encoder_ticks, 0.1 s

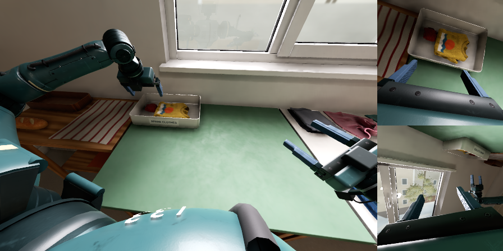R joints 15 80 -30 136 129 4 100, 431 -161 236, 68 73 0, -67 62 -42, 81. L joints 98 73 -81 114 73 -89 59, 485 372 227, 47 16 -87, 33 -94 0, 108. Torso joints 320. Base. Head 22 42. Camera 107 31 475, 69 28 -67, 38 -93 0
2224,2955,1705,3598,3510,2098,3181,81,3160,2876,1124,3343,2878,1039,2714,108,320,0,0,2048,2299,2525

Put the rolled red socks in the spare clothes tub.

done
